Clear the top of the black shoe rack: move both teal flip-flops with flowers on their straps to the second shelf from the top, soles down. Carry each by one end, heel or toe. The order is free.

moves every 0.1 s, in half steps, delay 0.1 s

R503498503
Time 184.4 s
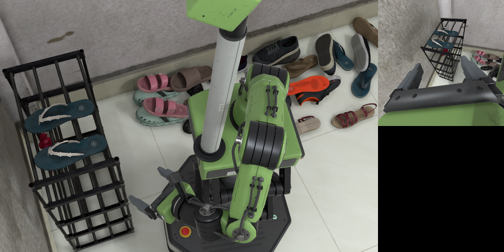C562 R487792363436552556567501575094e548719358

hold
R508494501497502500500
R517488501492506499500
R528482499485508498500
R540476500480512496500
R550468499476514494500
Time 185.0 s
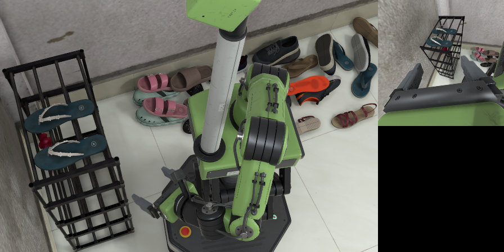C562 R491790363439557555570506571094e549713362

R559462501473518494500
R569454503471520494500
R579448505469522492500
R587440511468524491500
R592434517468524491500
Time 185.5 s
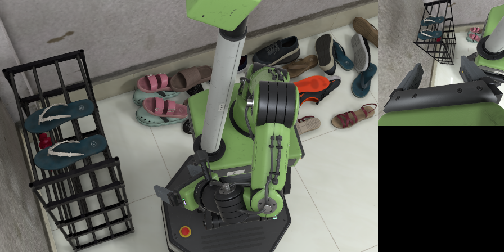C562 R509779363452574547582518555094e554697378

R597428526468524491500
R600426538469524492500
R600428551472524492500
R600432559476524494500
R595436569478524496500
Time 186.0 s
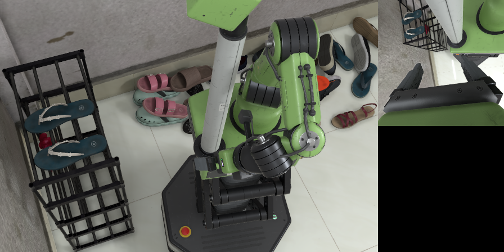C562 R534760372466588532592524530094e563685409

R590444575480524499500
R584452584484524500500e537502619
R576462587486522502500e539512615
R568472587488522505500e535520607
R560482583490522506500e532526597
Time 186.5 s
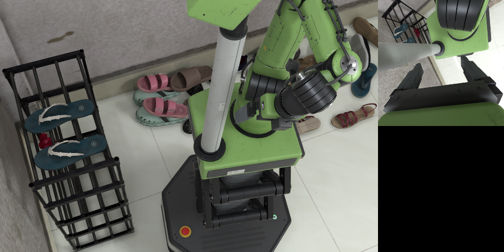C562 R556747393471593523596528507094e573686440

R550490578490520506500e528530587
R542496569492518507500e525534577
R534500560492518507500e524532564
R526502551495516507500e518528551
R521504540497512505500
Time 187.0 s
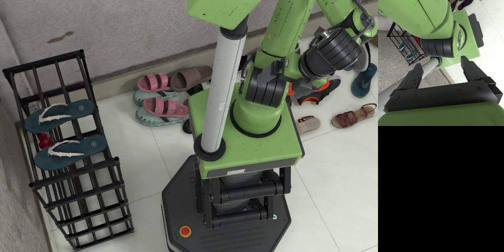C562 R567746412468593519593535487094e579694460

R514502528497508503500
R509502516498506501500
hold
hold
hold
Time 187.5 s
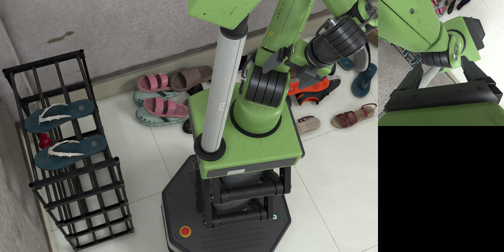C562 R570747418467592520591537481094e581697464

hold
R497498497500504497500
R493496495499510493500e516504500
R491494492498514489500e530508501
R486492493497520484500e537510497
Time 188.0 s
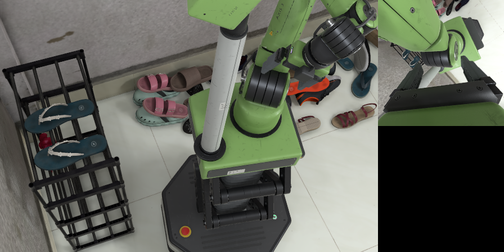C562 R568746417471594521591533477094e584697464

R482492495494524481500e543510492
R476490497490526479500e552512486
R473488500484526479500e558516481
R471488507479528482500e562518477
R472490517473530484500e567520470
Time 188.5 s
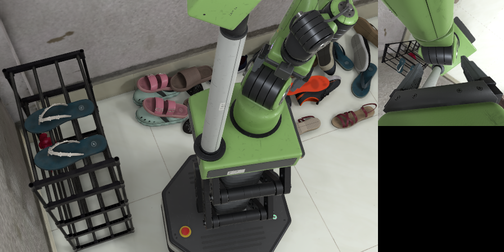C562 R562744417494599516588512454094e597701460

R474490522471530488500e568522462
R480490528468530494500e568524454
R486490533467528499500e566526448
R493492535468526506500
R499496535472526511500
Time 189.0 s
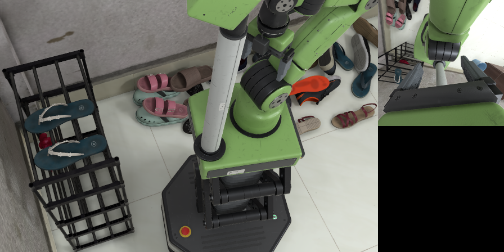C562 R557742424503599486573489432094e615707448

R505498533476524513500
R510498526481520514500
R510498521486516515500
R509498516489512512500
R505498509494508508500
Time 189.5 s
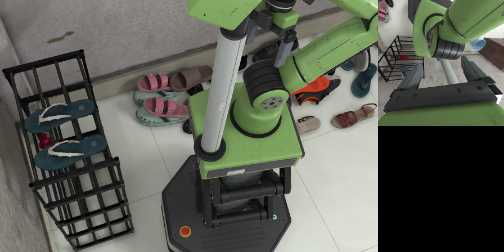C562 R558742432486594468561482423094e624712435

R501498504498504504500
hold
hold
hold
hold
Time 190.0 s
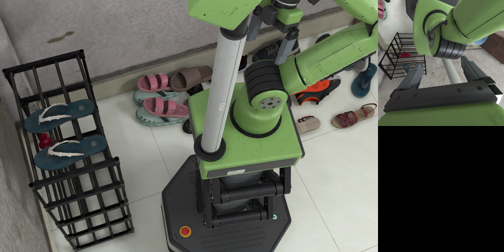C562 R559741433483593466559482421094e625713433

hold
R497498500502502499500
R487496501504504499500
R474492501508506501500
R462488502511508501500
R453486504514510501500
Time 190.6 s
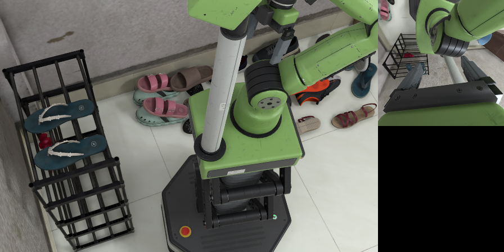C562 R555740433482594471556486419094e623710431

R441488506518510500500
R429488509521510500500
R417490511521510500500
R407494515524510500500
R400500519524508500500
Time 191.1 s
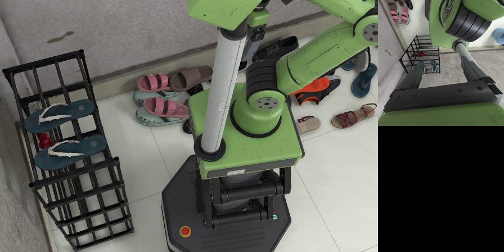C562 R534738436481598493548503412094e605695421

R391508521521506500500
R384518525521504500500
R378528527520502501500e386464494
R375540527515500502500e379472502
R373554528510496502500e376482516
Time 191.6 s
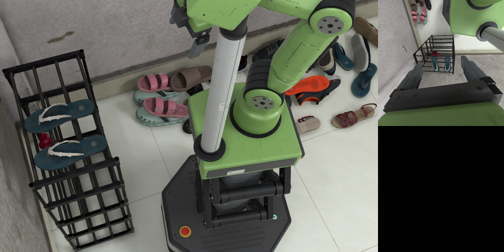C562 R502744442482598511545518413094e575684419

R376566529505494503500
R381576527502496506500
R388582524497496508500
R395586520491496511500e397524561
R403588516488498513500e406534575
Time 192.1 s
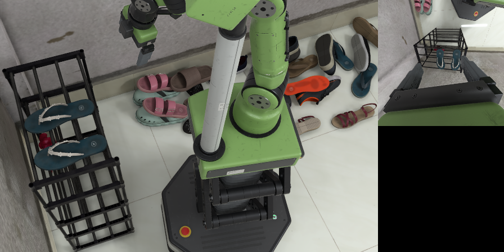C562 R470765448478597509548519414094e543686431

R411586514483500514500e420540578
R419582510482502516500e428546576
R427574508482506519500e441550575
R437566507482508519500e454552575
R446556508480508517500e463552570
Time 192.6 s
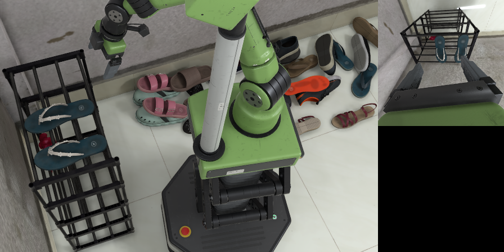C562 R448787451465594494543511410094e525699451

R451546508482510516500e470550563
R457536508485510516500e478548557
R467528508486510515500e487542549
R474522507488508513500e492536539
R481514506491508511500e494528529
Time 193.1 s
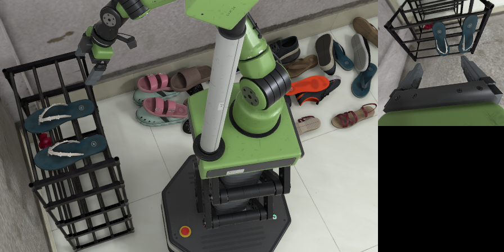C562 R437797454453587485534502406094e520711465

R487508503492506507500e496520520
R496502501e496512511
hold
R502496499
hold
hold
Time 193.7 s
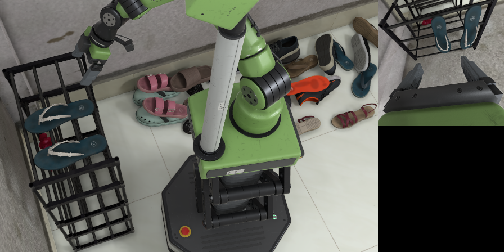C562 R435799455450585483532500405094e519713468

hold
hold
R505496496
hold
R506496498
R504496499
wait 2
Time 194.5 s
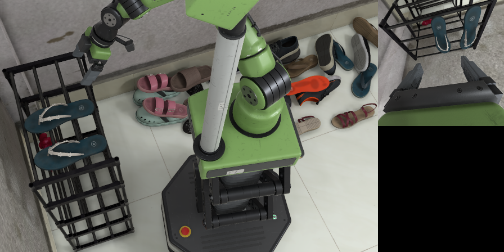C562 R435798455450585483532500405094e519713468

R503500497
R503510497e499514498
R503522497e499528498
R503536497e500542500
R502542499e498546501
R502550499e496548501
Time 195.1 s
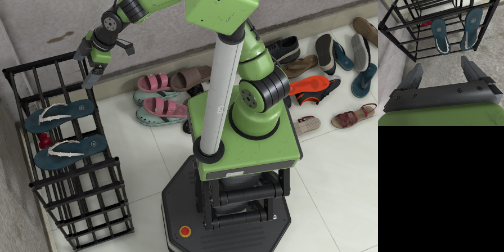C562 R436805454450585483532500405094e519721468

R502546499e496546501
R502536499e500542500
R502536499e500542500
R503536497e500540500
R503536497e499540498
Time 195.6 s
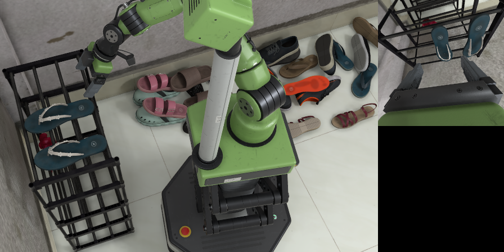C562 R435818454450585483532500405094e519732468

R503536500e499540498
R503536500e500540500
R502536499e498542501
R503538497e499542498
R502540499e499542498
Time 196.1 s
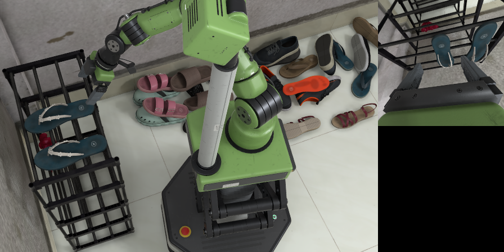C562 R435828454450585483532500405094e519743468

R502538499e499542498
R502530499e502538499
R503518497e505530496
hold
hold
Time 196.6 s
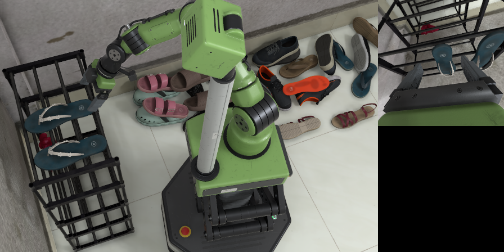C562 R436837454450585483532500405094e520752467

hold
hold
hold
R500502497498500504490
R497504497499502508500
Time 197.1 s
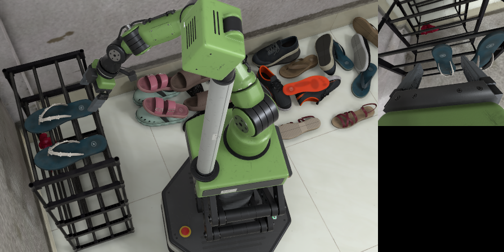C562 R435837454450585483532500405094e520751468

R493508495496502514500
R491512492493504522500
R486516491491504529500
R484518488491504532500
R484522488491504532500
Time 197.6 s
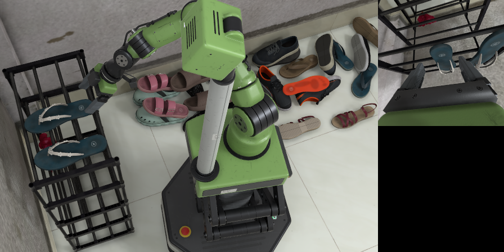C562 R433840453437575481530500404084e521755473

R484524490492504528500
R485528492494504521500
R486530493496502517500
R489528494496500511500
R492522497498500507500
